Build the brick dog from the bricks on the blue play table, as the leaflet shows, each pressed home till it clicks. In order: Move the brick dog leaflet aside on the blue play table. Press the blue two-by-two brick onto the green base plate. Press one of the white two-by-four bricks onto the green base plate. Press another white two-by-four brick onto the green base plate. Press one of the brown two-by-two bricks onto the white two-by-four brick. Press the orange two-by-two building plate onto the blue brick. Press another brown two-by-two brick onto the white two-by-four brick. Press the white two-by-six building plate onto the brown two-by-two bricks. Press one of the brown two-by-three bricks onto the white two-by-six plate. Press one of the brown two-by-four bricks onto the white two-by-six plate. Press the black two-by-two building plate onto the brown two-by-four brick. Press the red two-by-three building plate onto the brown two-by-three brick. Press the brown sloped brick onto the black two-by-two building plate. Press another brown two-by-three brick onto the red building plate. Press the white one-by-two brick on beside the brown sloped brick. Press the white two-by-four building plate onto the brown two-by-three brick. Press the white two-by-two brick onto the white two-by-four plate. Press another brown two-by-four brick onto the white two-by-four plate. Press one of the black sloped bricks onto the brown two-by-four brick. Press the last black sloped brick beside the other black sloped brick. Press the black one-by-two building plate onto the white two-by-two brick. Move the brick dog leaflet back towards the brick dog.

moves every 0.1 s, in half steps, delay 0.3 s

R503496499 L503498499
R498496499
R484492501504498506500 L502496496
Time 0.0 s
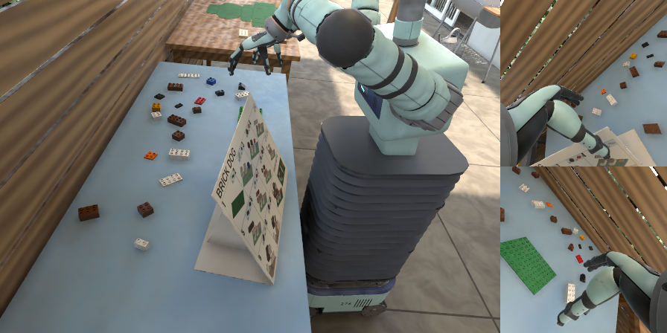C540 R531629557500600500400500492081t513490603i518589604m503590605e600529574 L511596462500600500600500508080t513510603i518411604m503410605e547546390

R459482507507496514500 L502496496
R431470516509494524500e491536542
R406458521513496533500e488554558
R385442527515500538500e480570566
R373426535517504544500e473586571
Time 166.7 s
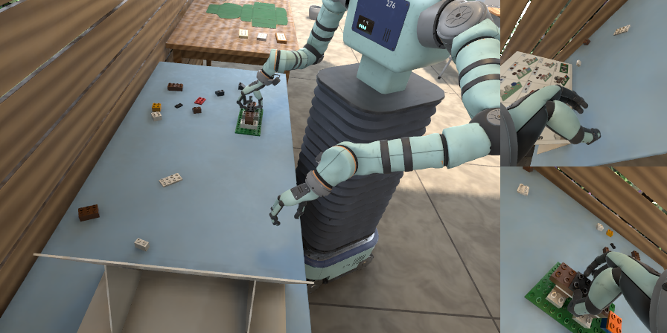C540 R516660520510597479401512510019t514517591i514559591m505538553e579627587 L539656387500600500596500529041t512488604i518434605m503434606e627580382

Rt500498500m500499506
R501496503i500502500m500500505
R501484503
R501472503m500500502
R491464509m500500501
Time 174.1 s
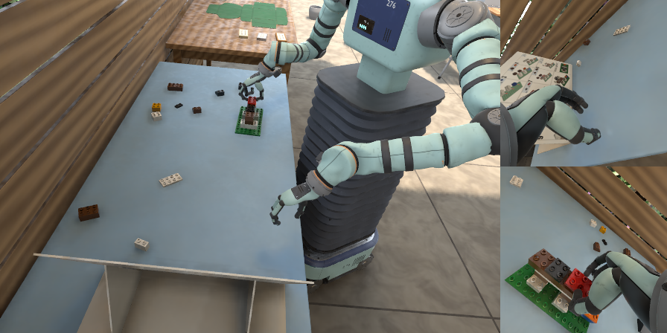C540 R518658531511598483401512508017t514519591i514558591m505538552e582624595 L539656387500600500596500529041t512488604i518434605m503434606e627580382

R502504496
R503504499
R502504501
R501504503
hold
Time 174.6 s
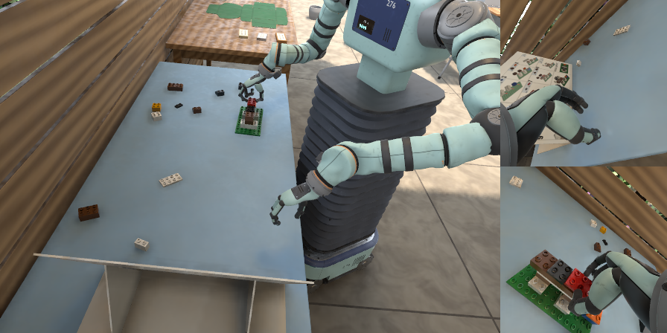C540 R518659530510598483401512509017t514519591i514558591m505538552e582624594 L539656387500600500596500529041t512488604i518434605m503434606e627580382

hold
Rt499506498i501493498
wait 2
R500502500t499510496i502489496m500500501
R500504500t500516493i503484492
R502504501t500517493
Rt501518492i503482491
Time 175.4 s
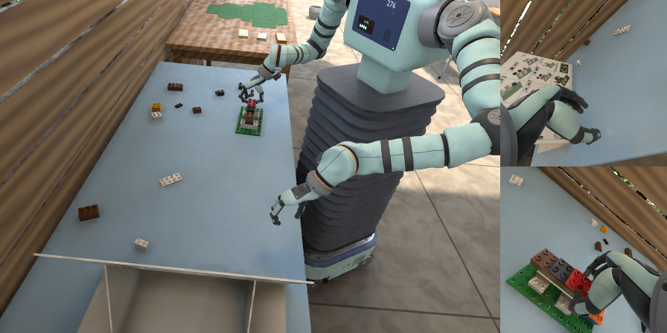C540 R518660530510598483401512509017t513519591i514558591m505538553e582624594 L539656387500600500596500529041t512488604i518434605m503434606e627580382

R501500503m500500499
R501496503t501514495i503486494
R501494503t500505499i501495499m500500499
Rt500499500i500501500m500500501
R502496501t500498500i499502500m500500501
Rt500497500i499503500
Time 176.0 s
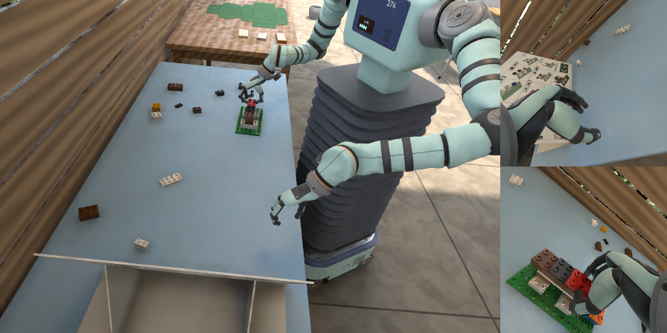C540 R517660530510598483401512509017t513519591i514558592m505538553e582624594 L539656387500600500596500529041t512488604i518434605m503434606e627580382

Rt500497500i500503500
Rt499495500i499506500m500499502
Rt500496499m500499505
Rt500498499m500499506
Rm500500506
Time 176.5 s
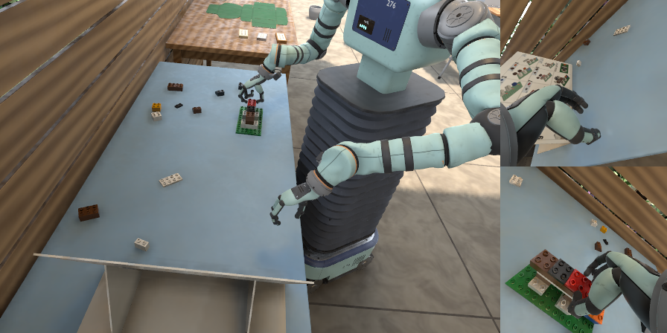C540 R518659530510598483401512509021t513516591i514561592m505538553e582624594 L539656387500600500596500529041t512488604i518434605m503434606e627580382

Rm500500504
R502492501m500500503
R502486501
R504482502
R504484502e495498502
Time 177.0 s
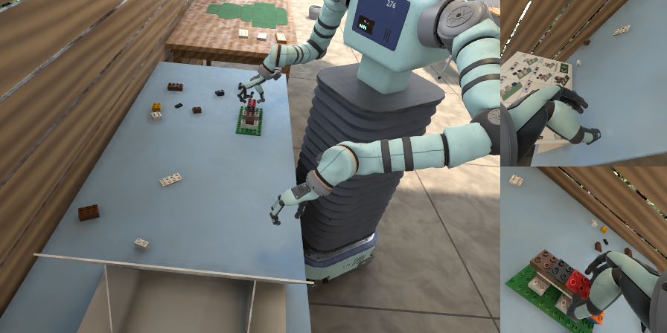C540 R518659530510598483401512509026t513513590i513565592m505537561e582624594 L539656387500600500596500529041t512488604i518434605m503434606e627580382

R504490502
hold
R501498503
Rt501503500i501497500
Rt501508500i501491500
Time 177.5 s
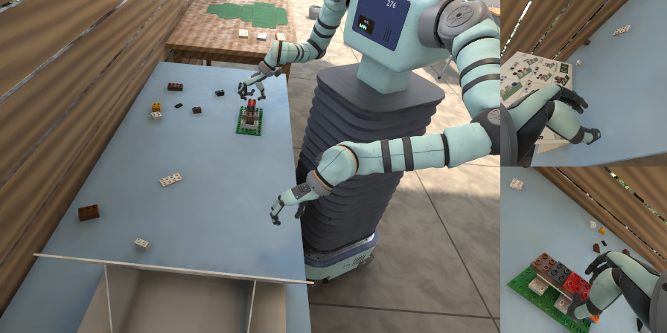C540 R518656530510598483401512509026t513513590i513565592m505536562e582624594 L539656387500600500596500529041t512488604i518434605m503434606e627580382

Rt502511500i502488500
Ri501488500
Rt501507500
Ri500495500
Rt500505500i501496500
Rt500503500i500499500
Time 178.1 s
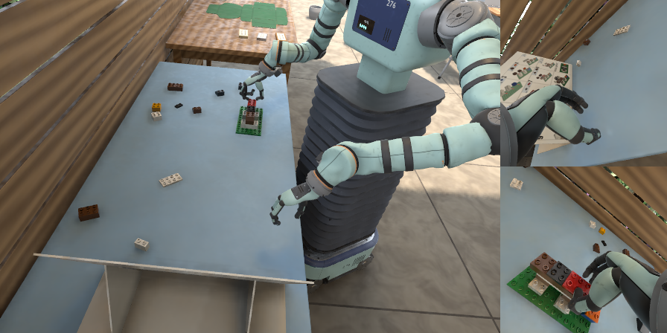C540 R518656530510598483401512509010t514523591i515553592m505536562e582624594 L539656387500600500596500529041t512488604i518434605m503434606e627580382

Rt500500498i501494497m500500499
Rt500498500i500499500m500500501
Rt500502500
Rm500500501
Rt500503499i500497499
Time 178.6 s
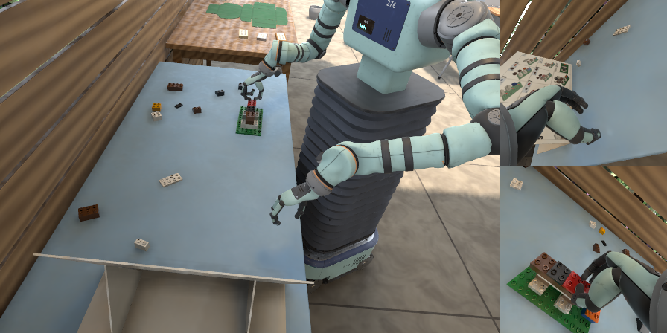C540 R518656530510598483401512509002t515527590i515548591m505536562e582624594 L539656387500600500596500529041t512488604i518434605m503434606e627580382

Rt501508496i502492495m500500498
Rt500501500i500501500m500501500
R502502501
R502508501i499505503m500500501
R502510501i499502501
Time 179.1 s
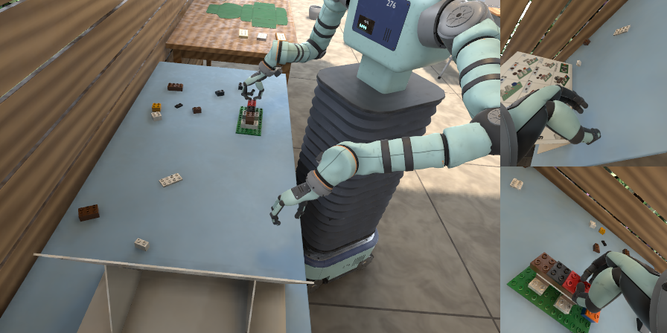C540 R518656530510598483401512509000t515532589i517544589m505536562e582624594 L539656387500600500596500529041t512488604i518434605m503434606e627580382

R501508503
R501512503
R502516501
R502518501
R504520502
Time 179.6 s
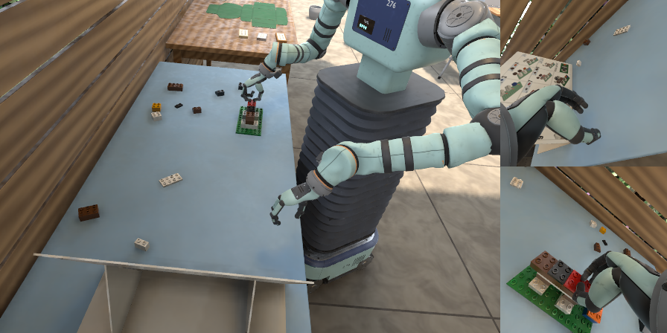C540 R518658530510598483401511509000t515530590i516547590m505537563e582624595 L539656387500600500596500529041t512488604i518434605m503434606e627580382

R504520502t500502500i500500501m500500499
R504520502t500504499i500498501m500500497
Rt501507498i501495500
Rt501507498i501495500m500500497
Ri500497501m500500497
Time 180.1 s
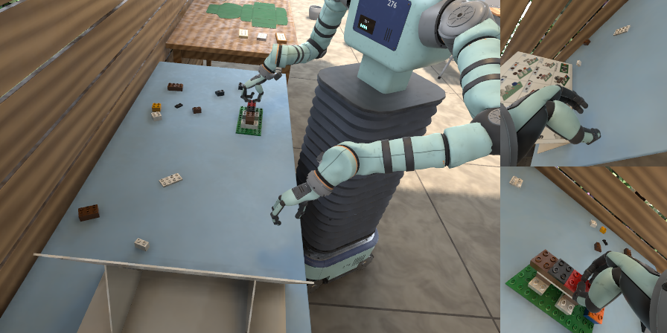C540 R518659530509598483401511509000t515531588i516546588m505536562e582624595 L539656386500600500596500529041t512488604i518434605m503434606e627580382

Rt500504500i500498502
R502514501i500499502m500500498
R504506502t500501501i499501502m500500501
R504496502t500497503i499506504m500500503
R502488501t499493503i498508504m500500505
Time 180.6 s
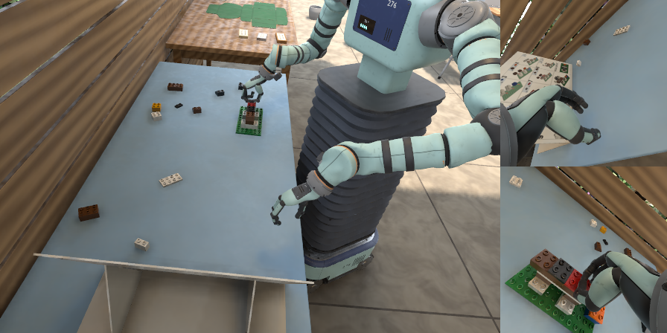C540 R518660530509598483401511509000t515534587i517543587m505537558e582624595 L539656387500600500596500529041t512488604i518434605m503434606e627580382

R498478504i498508503m500500502
R485470504502496501500i499506502m500500502
R468468507504492502500i500502501m500500501
R449472509505486503500e443488508
R437478512505484504500
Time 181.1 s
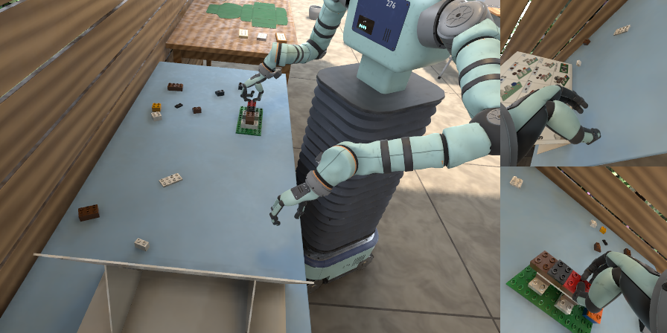C540 R517657530510598483401512509003t515528590i515551591m505536561e581624594 L539656387500600500596500529041t512488604i518434605m503434606e627580382

R439484511505486504500
R454488509505488504500
R471490506
R484492506
R492496503500498500500
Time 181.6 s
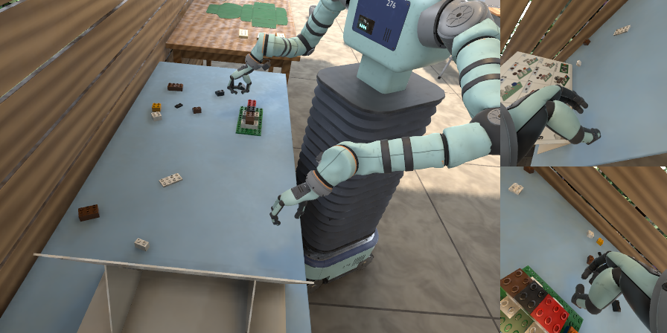C540 R503651532509599489400509497005t514527591i515552592m505536562e567621596 L539656387500600500596500529041t512488604i518434605m503434606e627580382

hold
R502498501
hold
hold
Rt500497504i499504505m500500504
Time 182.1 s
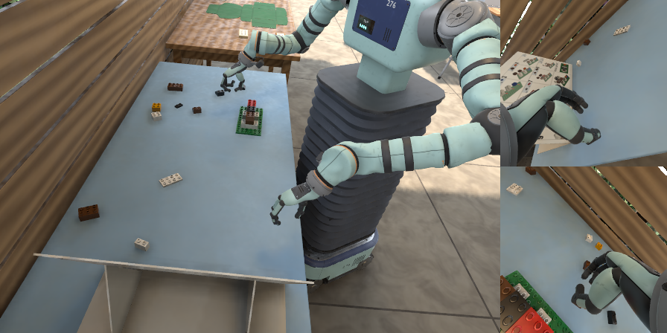C540 R499650533509599490400508494005t514527591i515552592m505536562e565620596 L539656387500600500596500529041t512488604i518434605m503434606e627580382

Rt500487511i499515512m499503518
Rt501474514i501528513m498521536
Rt500470510i502529508m498541538
Rt500476504i504522501m499550526
Rt498486499i503511498m500531510
Rt498492498m500518501
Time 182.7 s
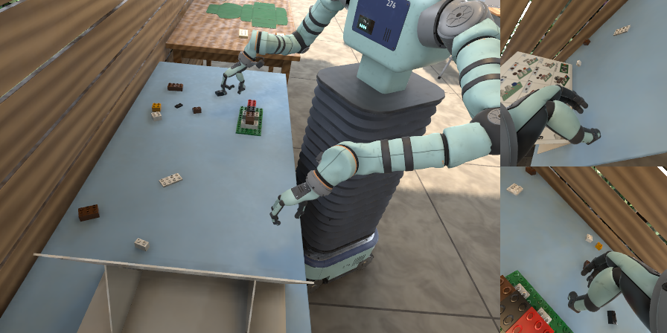C540 R499650533509599490400508494047t515505605i515578606m504552596e565620596 L539656387500600500596500529041t512488604i518434605m503434606e627580382

Rm500508500
Rm500506499
R497498501t500508501i500496500m500495499
R488502503t500514501i500491500m500489499
R475508506501496503500t500515501i500490500m500488500
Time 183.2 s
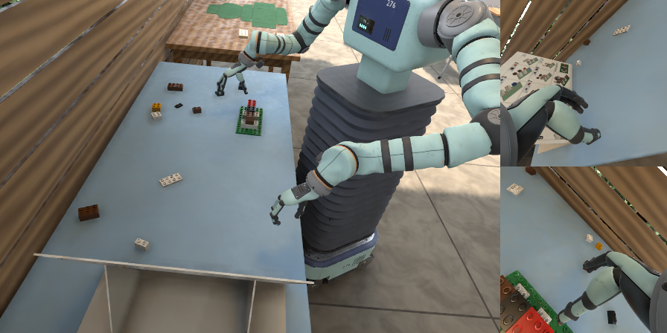C540 R499650533509599490400508494081t513490603i518587605m503589606e565620596 L539656387500600500596500529041t512488604i518434605m503434606e627580382

R454518509505490504500t500512500m500487500
R437526512506484505500t500505500i500493499m500489500
R424532515506480507500t500506500i500496500m500495500
R418532514505478509500i500496500m500496500
R421532513506478510500t500502500i500499500m500499500
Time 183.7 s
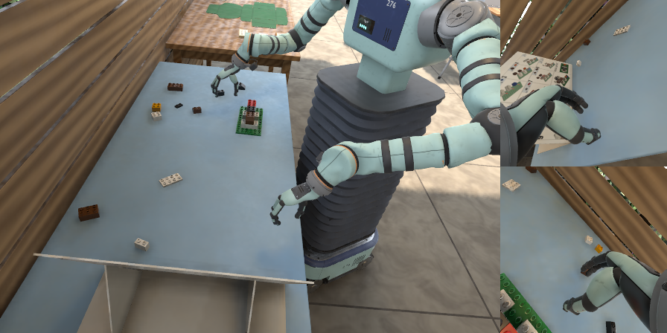C540 R489655535507600493401506488055t513506605i518575605m503572605e559617596 L539656387500600500596500529041t512488604i518434605m503434606e627580382

R429528515506480510500t500509500i500494500m500496500
R441522512504484506500t500501500i500497500m500499500
R455516510502490505500t500507500i500496500m500498500
R472510507t500497500i500501500m500501500
R485504504i500501500
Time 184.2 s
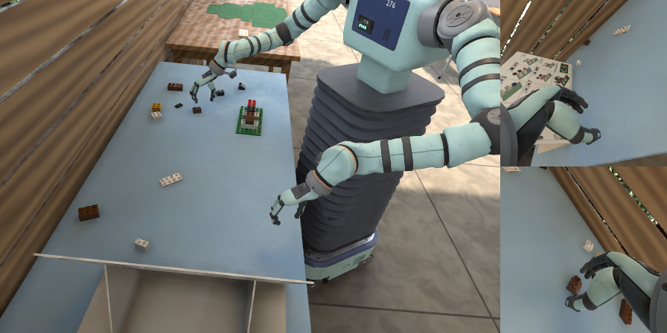C540 R468664538501600499405501469042t513513605i518568606m503568605e546612594 L539656387500600500596500529041t512488604i518434605m503434606e627580382

R496500500i500501500
hold
hold
hold
hold
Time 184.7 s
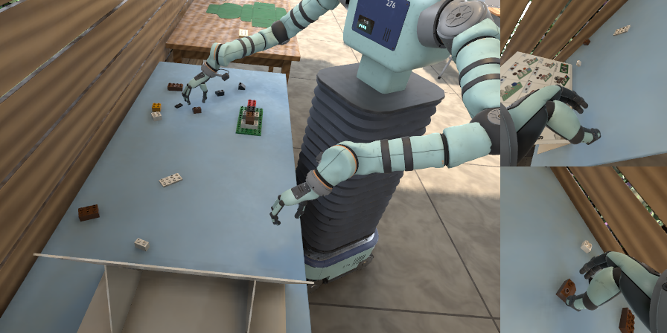C540 R464666538500600500405500468045t513511605i518569605m503568605e543611592 L539656387500600500596500529041t512488604i518434605m503434606e628580382

R502504501
R502512501
R502518501
R502522501
R502520501
R503516499t500503500i500497500m500497500
R503510499t500505500i500495500m500495500
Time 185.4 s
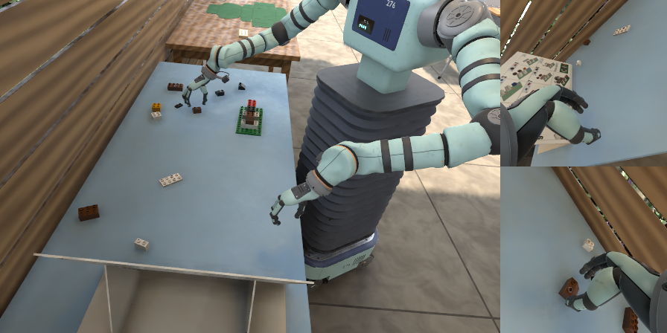C540 R464669539500600500405500468045t513511605i518569605m503568605e544612590 L539656387500600500596500529041t512488604i518434605m503434606e627580382

R502506501t500505500
Rt500505500i500495500m500495500
Rt500504500i500495500m500495500
Rt500504500i500494500m500495500
Rt500504500i500494500m500495500
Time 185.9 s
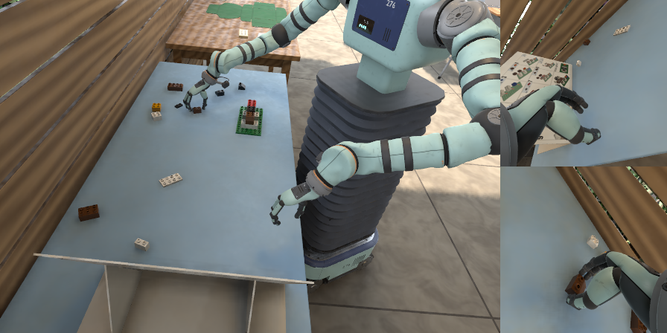C540 R464674538500600500405500468037t513515605i518564606m503564605e544613589 L539656387500600500596500529041t512488604i518434605m503434606e627580382

Rt500502500i500494500m500495500
Rt500505499i500497499m500499500
R502496501t501515496i500491497m500497498
R502486501t502525492i499486495m500495497
R504474500t502527491i499484495m500492497
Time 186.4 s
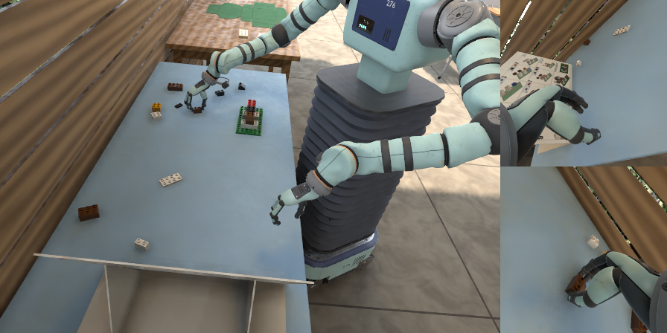C540 R464674538500600500405500468029t513517605i518558606m503558605e544613589 L539656387500600500596500529041t512488604i518434605m503434606e627580382

R519462493i499483495
R535456481500504500500
R558454468500512500500m501491498
R575456458500518500500i500482494
R581458455500520500500
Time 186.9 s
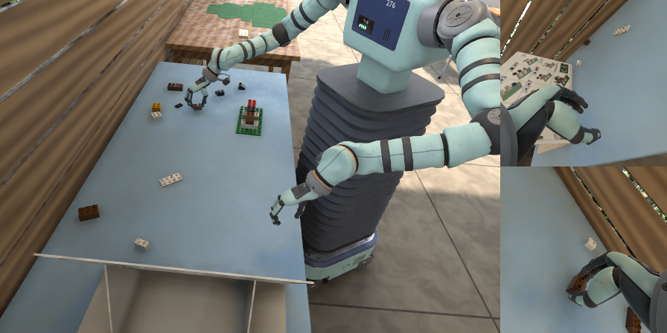C540 R467668537500600500405500468026t513520604i517558605m503559605e546613592 L539656387500600500596500529041t512488604i518434605m503434606e627580382

R584458454501520498500e541534471
R584458454501522498500
R584460454500522500500
R585462452500522500500
R585464452501522498500
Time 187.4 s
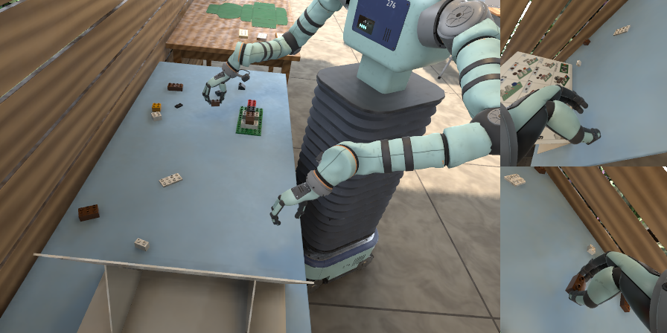C540 R487656526499600500401499485026t513520604i518558605m504559605e559622586 L539656387500600500596500529041t512488604i518434605m503434606e627580382

R581474455501518498500e553526430
R573488459501514498500e540516453
R554508470501510498500e526508477
R533526482
R517528493
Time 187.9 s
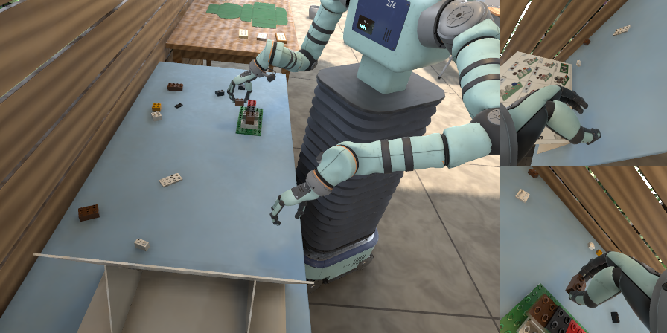C540 R510648514499600499400499504026t513520604i518558605m504559605e574630571 L539656386500600500596500529041t512488604i518434605m503434606e627580382

R507520499
R502510501t504525492m500491497
hold
hold
hold
